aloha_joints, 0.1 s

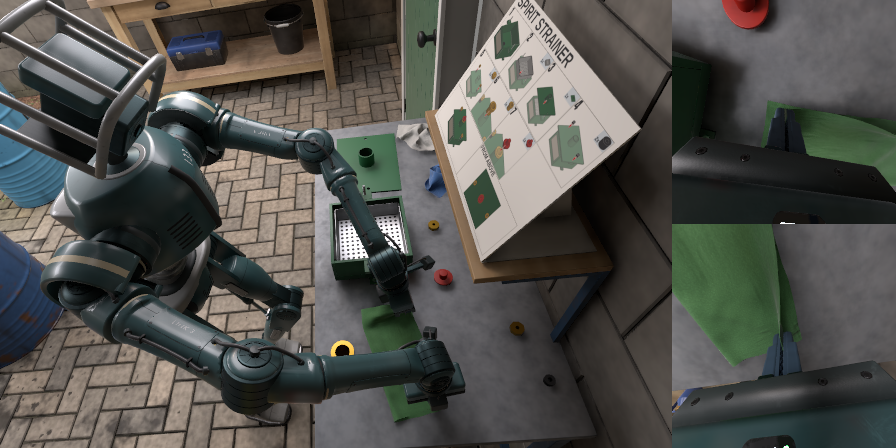R joints 85 22 -117 46 -72 63 -84, 621 -243 27, 6 1 -100, 96 27 6, 2. L joints 83 -5 -111 53 84 -66 -101, 560 -37 26, 20 5 -98, 28 -96 1, 2. Torso joints 406. Base. Camera 571 -500 928, -19 61 -77, 98 13 -13
[1.441, -0.095, -1.940, 0.917, 1.471, -1.155, -1.758, 0.02, 1.492, 0.381, -2.050, 0.797, -1.262, 1.102, -1.470, 0.02, 0.406, 0.000, 0.000, 0.000]

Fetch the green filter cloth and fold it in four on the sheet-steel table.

[1.441, -0.095, -1.940, 0.917, 1.471, -1.155, -1.758, 0.27, 1.492, 0.382, -2.049, 0.797, -1.262, 1.103, -1.479, 0.27, 0.406, 0.000, 0.000, 0.000]
